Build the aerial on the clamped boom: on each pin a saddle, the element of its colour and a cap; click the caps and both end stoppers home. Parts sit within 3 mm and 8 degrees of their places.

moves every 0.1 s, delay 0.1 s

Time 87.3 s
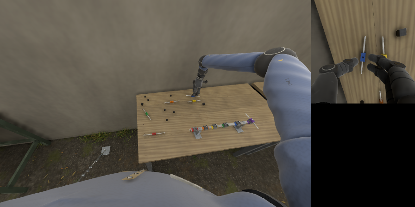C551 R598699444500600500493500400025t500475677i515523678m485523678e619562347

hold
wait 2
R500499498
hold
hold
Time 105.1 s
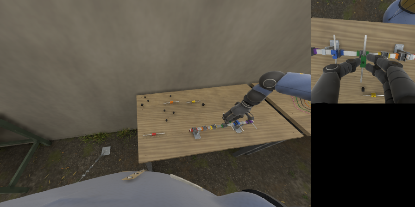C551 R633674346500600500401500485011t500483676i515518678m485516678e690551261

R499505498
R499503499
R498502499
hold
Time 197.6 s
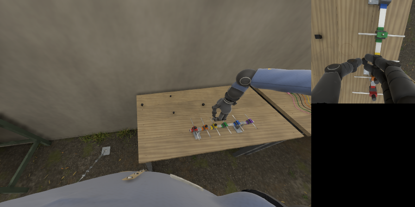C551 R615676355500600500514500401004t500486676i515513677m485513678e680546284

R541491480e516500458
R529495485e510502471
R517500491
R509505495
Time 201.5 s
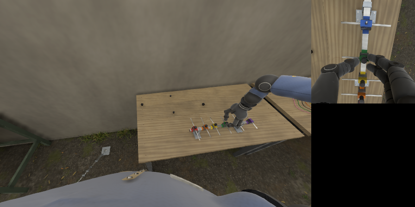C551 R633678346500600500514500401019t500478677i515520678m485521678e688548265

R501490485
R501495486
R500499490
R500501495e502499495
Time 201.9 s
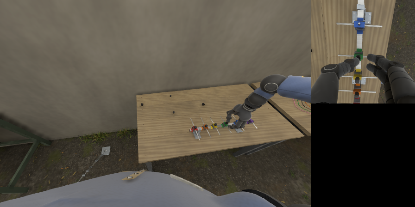C551 R634675341500600500514500401019t500478677i515520678m485521678e690548259

R499501498
R498501499
R498503499
R499504499
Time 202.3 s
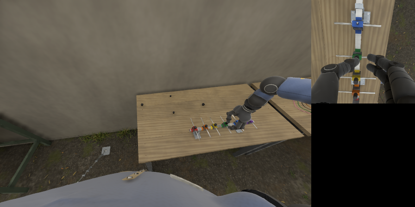C551 R634677340500600500514500401019t500478677i515520678m485521678e690548259

R499505498
R499507498t500498501
R500509498
R500511498
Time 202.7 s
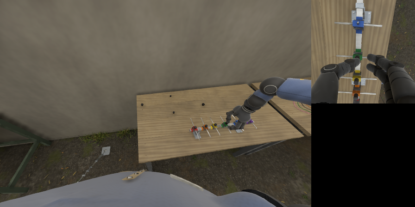C551 R634678341500600501514501401018t500480675i515520678m485521678e691549259

R500511497t500496502
Rt500495503
Rt500494504
Rt500494504
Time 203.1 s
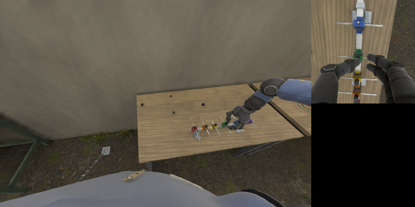C551 R635678342500600502514502401017t500481674i515520678m485521678e691549258

Rt500493505
R499506496
R499498496t500492505
R499494501t500492504
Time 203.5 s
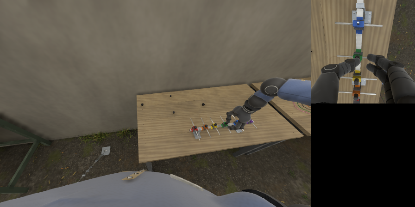C551 R635677341500600502514502401018t500479677i515520678m485521678e691549258

R497494510
R495498515t500497500
R495503515t500503498
R496507510t500505497e495499515
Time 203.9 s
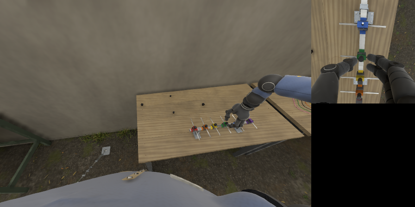C551 R633677345500600500514500401025t500473679i515520678m485521678e689548262

R499509504
R499508500t500508499i500496501m500494500
R499505499t500506500
Rt500505500i500495500m500494500
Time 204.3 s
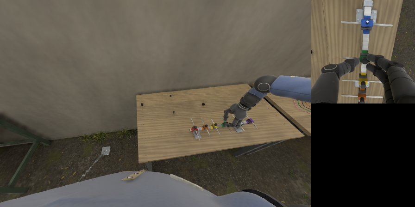C551 R633680347500600500514500401015t500481677i515519678m485518678e688548266

Rt500506500i500494500m500494500
Rt500506500i500494500m500498500
R499496500t500506500i500499500m500500499
R499496500t500503498i500496498m500496498
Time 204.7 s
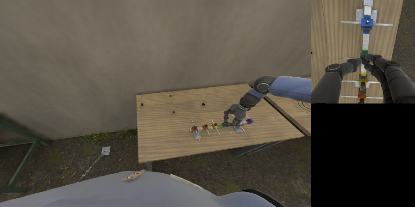C551 R633680347500600500514500401006t500486677i515515679m485515679e688548266

Rt500506496i500492496m500491497
Rt500510495i500488495m500488496
Rt500511495
Ri500490496
hold
hold
R499498499
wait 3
Ri500491497
Rt500505498i500496498m500496498
Rt500497499i500502499m500502499
Rt500494500i500504500m500505500
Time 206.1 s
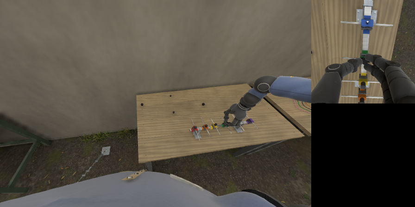C551 R633680347500600500514500401004t500487676i515514678m485513678e688548266

Rt500494500i500504500m500505500
Ri500503500
R498495499t500494500i500505500m500506500
R495485500t500496500m500504500
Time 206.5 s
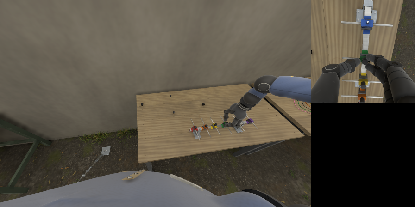C551 R633680347500600500514500401016t500480676i515519678m485519678e688548266

R486479506
R466483516
R450492524e482493547
R442502527e476495556
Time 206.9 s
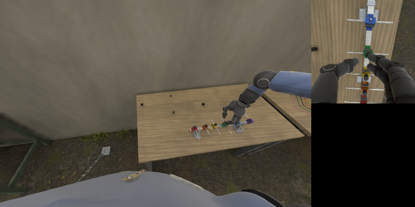C551 R627674351500600501514501401023t500477676i515522678m485522678e686546271

R441507528e471499559
R441510527e470505556
R442509527e468507553
R442509526e464508552
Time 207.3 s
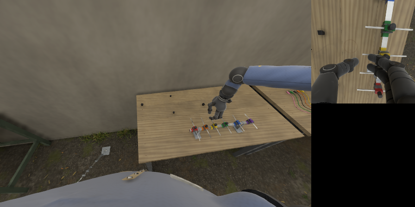C551 R603677362501600500514500401023t500477676i515522678m485522678e674545296

R442508527e462507550
R441509527e460509548
R442510527e459511545
R442510527e456512543
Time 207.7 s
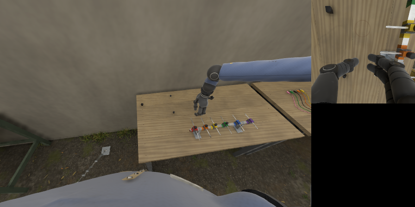C551 R579681373501600499514499401023t500477676i515522678m485522678e657547318

R442510527e455513540
R442511527e453514538
R447514525
R456519520
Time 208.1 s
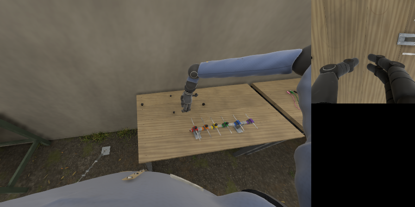C551 R555687385500600499514499401023t500477676i515522678m485522678e637551336

R471523512501499500500
R486520506
R496516501
R500511499
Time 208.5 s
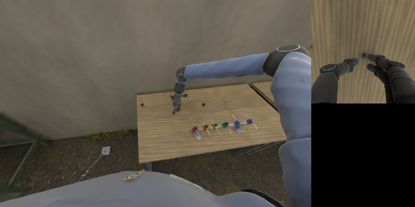C551 R542696391501600499515499401023t500477676i515522678m485522678e625559344

R499507499
R499504499
R499503499
hold
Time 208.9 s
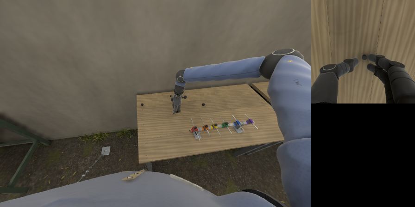C551 R541700391500600500515500401023t500477676i515522678m485522678e624562344

R499500499
hold
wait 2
R499502499
R498507498
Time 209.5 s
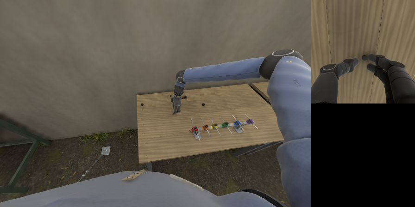C551 R541701391500600500515500401023t500477676i515522678m485522678e624563344

R498514498
R499517499t500504500i500496500m500496500e497511501
R499515499i500495500m500495500e497511501
R499510499t500504500i500495500m500495500e499508500
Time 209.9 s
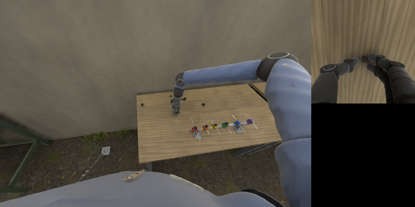C551 R541707391500600500515500401021t500478676i515521678m485521678e623566345

R499505499t500504500i500495500m500495500e499506500
R499501499500500500500t500504500i500495500m500495500e498502501
Rt500504500i500495500m500495500
Rt500504500i500495500m500495500
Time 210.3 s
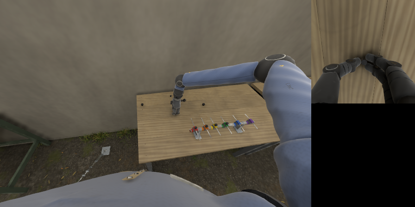C551 R541709391500600500515500401010t500483676i515515678m485515678e622567345

Rt500499500i500495500m500500499
Rt500502499i500498499m500498499
R499497499t500506498i500497498m500495498
R501488498t500509497i500496498m500493498
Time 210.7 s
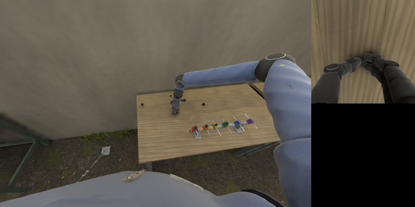C551 R541709391500600500515500401007t500483677i515512678m485514678e623567345

R506478497t500507497i500497498m500495498
R523471491i500496498m500495498
R542469483t500505498m500494498
R555472480i500497499e550479468
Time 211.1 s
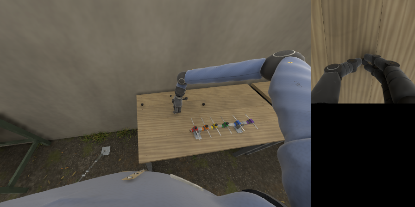C551 R546702389500600500515500401004t500486676i515511677m485514678e628562342

R559478478t500506498m500493498e548482464
R560481478t500507497i500496499m500492497e547485461
R558481478e546487458
R559480478e542487457
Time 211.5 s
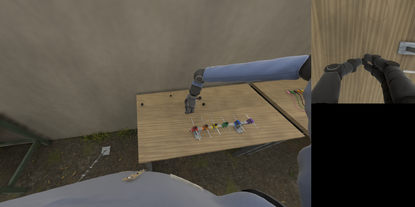C551 R570692381500600501515501401004t500485676i515511677m485513678e648553327

R559481478e540488455
R559481478e538489453
R559481478e536489451
R559481478
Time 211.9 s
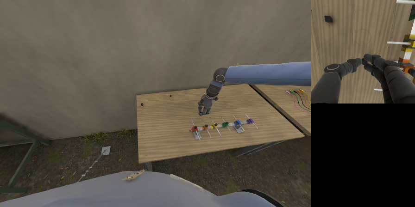C551 R595684373500600501515501401004t500486676i515511678m485513678e666547307

R558481478
R559480478
R559481478e526496447
R559480478e522496449
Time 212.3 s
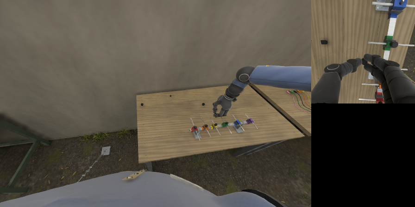C551 R620677364500600500515500401004t500486676i515511678m485513678e680544285

R559481478e519499451
R557484479e516502454
R552489480e512505461
R541498485e508505472
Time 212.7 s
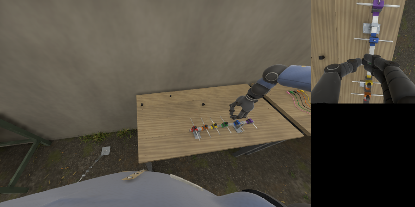C551 R646670355500600500515500401004t500486676i515511678m485513678e689544263

R527508490
R513513495
R503512498
R498509499
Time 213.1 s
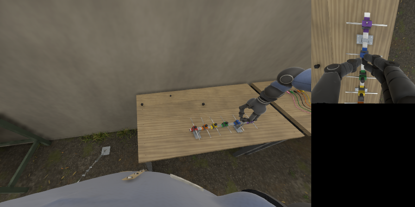C551 R659672351500600500515500401004t500486676i515511678m485513678e691546255

R498506499
R499503499
R499502499
hold
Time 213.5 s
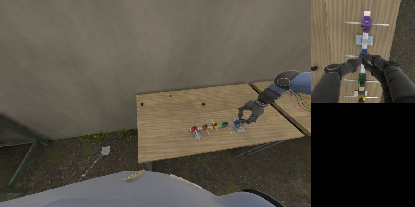C551 R659675351500600500515500401004t500486676i515511678m485513678e691547256

R498500500
hold
hold
hold
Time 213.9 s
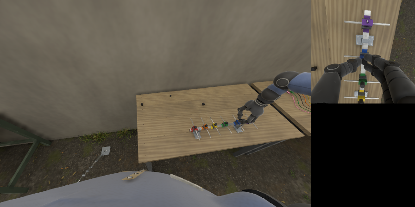C551 R659676351500600500515500401004t500486676i515511678m485513678e691547256

hold
R500500498
R500501498
R499501499
R499501500
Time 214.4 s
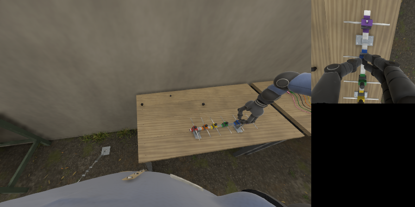C551 R659677351500600500515500401004t500486676i515511678m485513678e691547256

R499502499
R499502499
R499503499
R499503500
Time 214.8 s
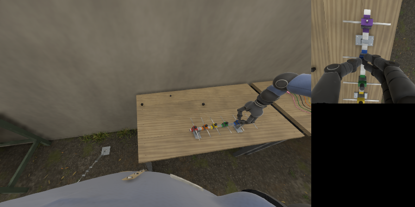C551 R659678351500600500515500401004t500486676i515511678m485513678e691548257

hold
R498499499
hold
hold
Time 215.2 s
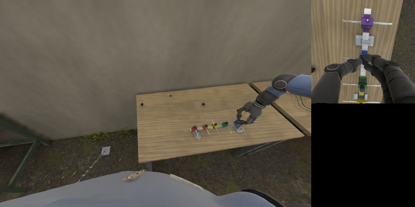C551 R659680351500600500515500401004t500486676i515511678m485513678e691548257

Rt500505498i500497499m500493497
Rt500502499i500499499m500498499
Rt500499500i500501500m500501500
Rt500498500i500502500m500502500
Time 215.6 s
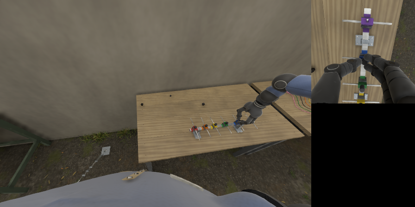C551 R659680351500600500515500401004t500485676i515511678m485513678e691548257

Rt500497500i500504500m500503500
Rt500496500i500505500m500504500
Rt500495500i500509500m500506500
Rm500504500
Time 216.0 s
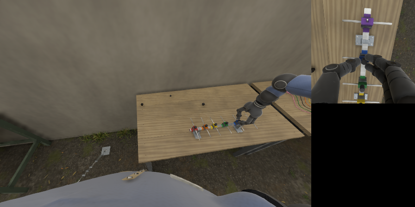C551 R659680351500600500515500401013t500481676i515515677m485518678e691548257

Ri500504501
hold
R499497499
R499493498
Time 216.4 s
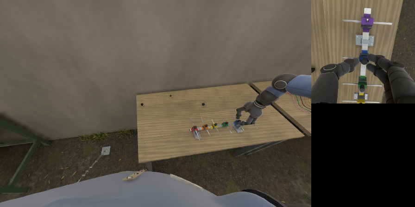C551 R659680351500600500515500401020t500478676i515521678m485521678e691548257

R499489495
R500488490
R501489486
R501493485
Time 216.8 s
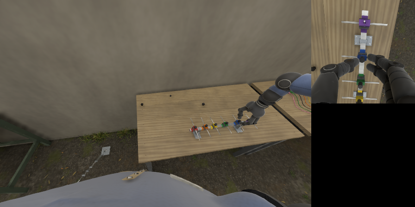C551 R660676348500600500515500401020t500478676i515521678m485521678e691548254

R500496488
R499499493
R499501497
R498502498
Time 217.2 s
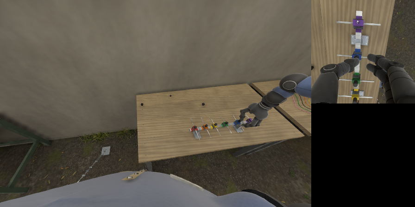C551 R660675344500600500515500401020t500478676i515521678m485521678e692549249

R498502499
R499503499
R499504499t500500501
R499506498t500499501
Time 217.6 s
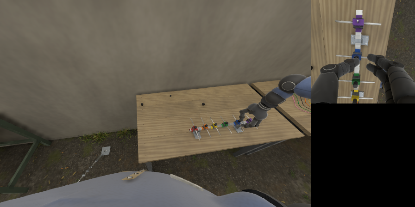C551 R660676344500600500515500401019t500479676i515521678m485521678e692549249

R499508498
R499510497t500497502
R500512497
Rt500495503
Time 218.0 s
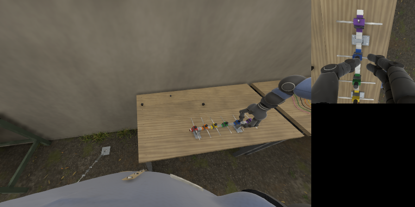C551 R661677345500600502515502401017t500481675i515521678m485521678e693550249

hold
Rt500493504
Rt500492505
R499509495
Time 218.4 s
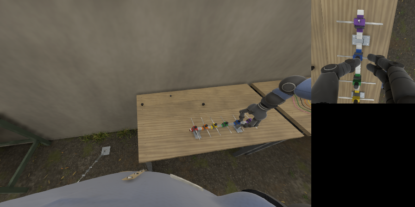C551 R661677346500600502515502401016t500482674i515521678m485521678e693550249

R499502495t500491505
R499495497t500490505
R498494504
R496496512t500494502
